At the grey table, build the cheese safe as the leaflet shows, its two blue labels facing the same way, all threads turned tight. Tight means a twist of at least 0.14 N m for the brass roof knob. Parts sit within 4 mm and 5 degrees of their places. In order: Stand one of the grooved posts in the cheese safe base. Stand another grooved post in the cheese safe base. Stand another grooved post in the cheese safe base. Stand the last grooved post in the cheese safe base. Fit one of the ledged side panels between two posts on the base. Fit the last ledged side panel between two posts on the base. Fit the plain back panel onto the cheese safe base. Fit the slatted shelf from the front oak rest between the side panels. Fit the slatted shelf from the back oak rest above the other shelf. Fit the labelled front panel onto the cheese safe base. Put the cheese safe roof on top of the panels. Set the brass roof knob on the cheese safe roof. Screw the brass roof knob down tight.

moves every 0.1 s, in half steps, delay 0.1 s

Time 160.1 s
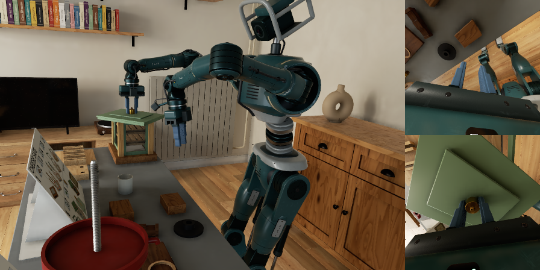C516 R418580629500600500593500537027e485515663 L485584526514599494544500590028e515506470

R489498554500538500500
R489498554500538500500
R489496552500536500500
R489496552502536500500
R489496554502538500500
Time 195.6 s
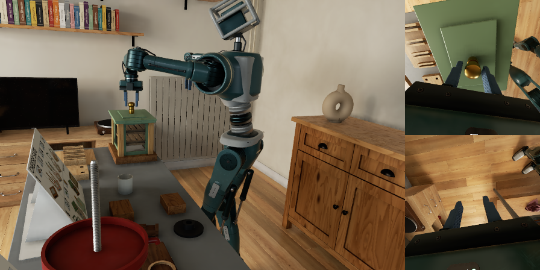C516 R476573815501600501547500412044e537516771 L411578658500600500597500525042e432515588

L500500500500392500500
L500500500502392500500e502490500
L500500500502392500500
L500500500500392500500
L500500500500392500500e501490504
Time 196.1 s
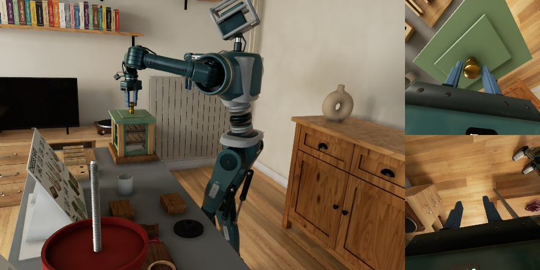C516 R476573815501600501547500412044e537516771 L410578658500600500533500594042e433513588

L500500500500392500500
L500498500500392500500
L500500500500390500500e502490501
L500500500500390500500
L500500500500392500500
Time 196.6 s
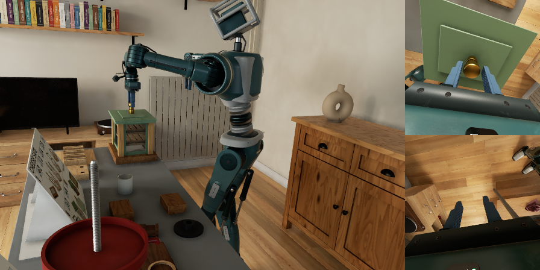C516 R476573814501600501547500412044e537516771 L410578659500600500439500579042e433510589

L500500500500392500500e502488501
L500500500500392500500
L500500500500398500460
L500500500500436500460
L500500500500482502460
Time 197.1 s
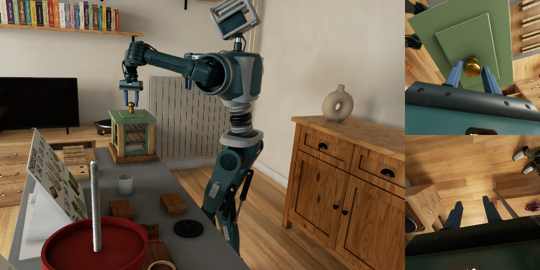C516 R476573815501600501547500412044e537516771 L411578659501600500400501498037e434508589

L502500500500540502466
L500500500500584500500e501500496
L500500500500606500500
L500500500500610500500
L500500500500608500500
